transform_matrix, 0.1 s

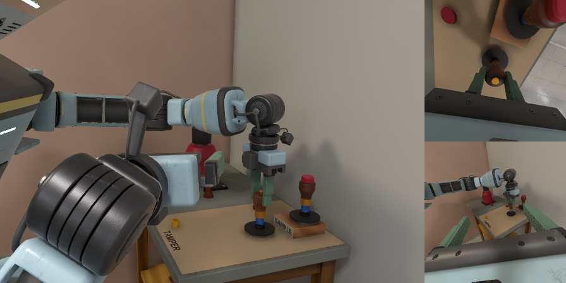R 480 -101 279, 14 99 -8, 99 -13 10, 110. L 636 281 89, 1 -1 -100, 49 -87 1, 37. Base. Camera 546 -572 416, -3 97 -22, 100 4 2
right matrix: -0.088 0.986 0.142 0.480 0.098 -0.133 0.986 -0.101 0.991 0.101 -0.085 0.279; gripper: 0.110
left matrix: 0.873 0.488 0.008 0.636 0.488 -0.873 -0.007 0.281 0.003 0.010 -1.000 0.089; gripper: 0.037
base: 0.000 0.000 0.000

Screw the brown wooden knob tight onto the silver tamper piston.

right matrix: -0.087 0.986 0.142 0.481 0.098 -0.133 0.986 -0.101 0.991 0.100 -0.085 0.279
left matrix: 0.670 0.742 0.004 0.636 0.742 -0.670 -0.003 0.282 0.000 0.005 -1.000 0.089; gripper: 0.025
